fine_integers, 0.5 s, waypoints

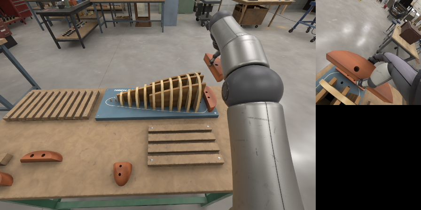R 656 -295 246, 26 14 -95, 1 -99 -14, 50, tips 12 7 105, 20 69 106, 5 70 105, -8 36 47. Base. Camera 131 -6 541, 69 -2 -72, -3 -100 0
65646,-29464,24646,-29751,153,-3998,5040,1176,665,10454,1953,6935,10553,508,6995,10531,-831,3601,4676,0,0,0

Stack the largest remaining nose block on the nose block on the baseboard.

65663,-29365,24679,-29761,155,-3987,3557,1247,2460,10265,1915,6044,10505,545,6091,10329,-833,3604,4669,51,-2407,-5
